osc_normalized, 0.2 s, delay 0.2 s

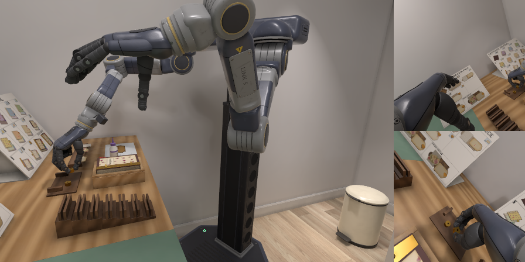R 581 -209 55, 0 0 -100, 100 -8 0, 10, tips 15 34 124, 24 59 126, 6 60 125, -9 40 59, -21 40 53. L 599 177 338, 20 -45 -87, -73 52 -44, 96, tips 15 12 123, 21 -106 124, 4 -106 125, -13 -107 122, -28 -104 102. Base. Camera 781 568 371, -69 -67 -25, -70 71 2

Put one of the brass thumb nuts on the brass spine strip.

[-0.032, 0.041, 0.092, -0.003, 0.001, 0.344, 1.00, 0.006, 0.019, -0.006, -0.004, -0.010, 0.000, -0.005, -0.011, -0.001, 0.000, 0.000, 0.000, 0.000, 0.000, 0.000, 0.000, 0.000, 0.000, 0.000, 0.000, 0.000, -1.00, 0.000, 0.000, 0.000, 0.000, 0.000, 0.000, 0.000, 0.000, 0.000, 0.000, 0.000, 0.000, 0.000, 0.000, 0.000, 0.000, 0.000, 0.000]
